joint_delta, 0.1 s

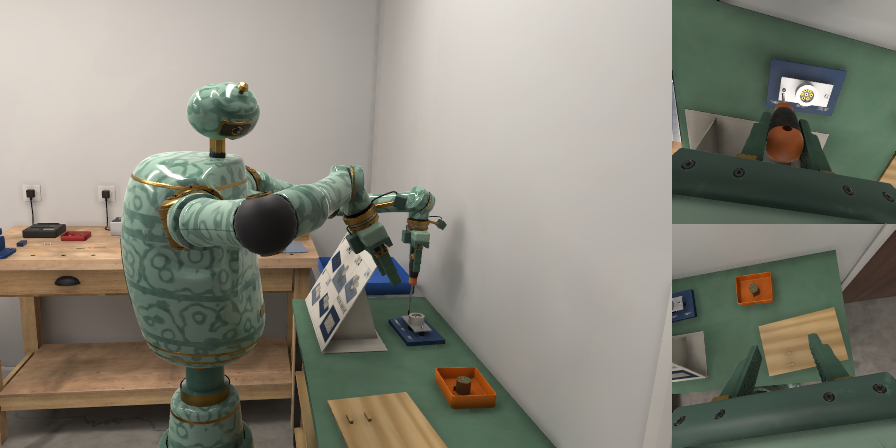R joints 110 57 -93 129 108 -94 -93, 439 -200 353, 46 12 -88, 25 -97 0, 59. L joints 73 39 -58 62 110 -123 69, 568 364 204, -1 -1 -100, 17 -99 0, 32. Torso joints 428. Base. Camera 343 -1260 686, -2 98 -21, 100 2 4

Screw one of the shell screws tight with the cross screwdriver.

R499500500500499500500500 L508505482499506516767468 B500500500
